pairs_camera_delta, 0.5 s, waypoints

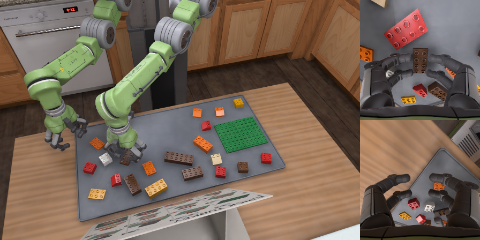R -370 67 929, 0 65 76, 62 -60 51, 34, tips 18 -25 130, 18 25 131, -18 25 131, -18 -25 131. L -180 119 934, 0 64 77, 96 21 -18, 27, tips 18 22 130, 18 -21 131, -18 -21 131, -18 21 131. Base. Camera 806, 0 -65 -76

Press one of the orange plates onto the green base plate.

R: position x=+0 y=+0 z=+0 grip=-1 thumb thumb_x=+0 thumb_y=+0 thumb_z=+0 index index_x=+0 index_y=+0 index_z=+0 middle middle_x=+0 middle_y=+0 middle_z=+0 ring ring_x=+0 ring_y=+0 ring_z=+0 | L: position x=+1 y=+5 z=+4 rotation rx=-0.3 ry=-0.6 rz=-0.5 grip=+1 thumb thumb_x=+0 thumb_y=+0 thumb_z=+0 index index_x=+0 index_y=-1 index_z=-1 middle middle_x=+0 middle_y=-1 middle_z=-1 ring ring_x=+0 ring_y=+1 ring_z=-1 | base forward=+0 left=+0 turn_left=+0.0
